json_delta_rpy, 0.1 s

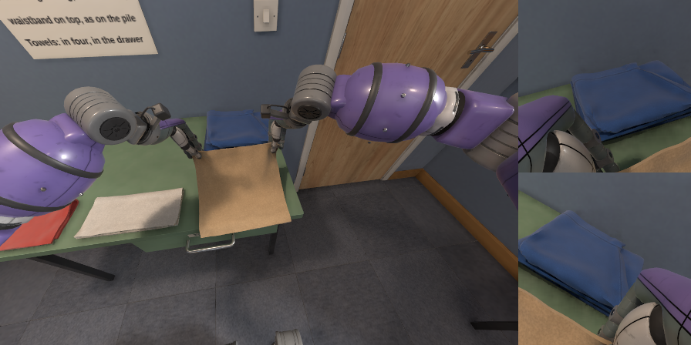R 565 -110 914, -3 13 -99, 100 0 -3, 0, tips 15 38 126, 19 51 126, 4 49 126, -12 47 122. L 564 103 922, -3 -41 -91, -100 0 3, 0, tips 15 -37 126, 21 -52 126, 5 -51 127, -13 -47 122. Base. Head -9 49. Camera 182 -12 1245, 65 -10 -75, -15 -99 0

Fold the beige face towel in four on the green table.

{"right": {"position": {"x": 7.6, "y": -0.1, "z": -3.5}, "rotation": {"roll": 0.1, "pitch": -0.3, "yaw": 0.0}}, "left": {"position": {"x": 6.9, "y": 0.1, "z": -3.8}, "rotation": {"roll": -0.1, "pitch": -0.2, "yaw": -0.1}}}
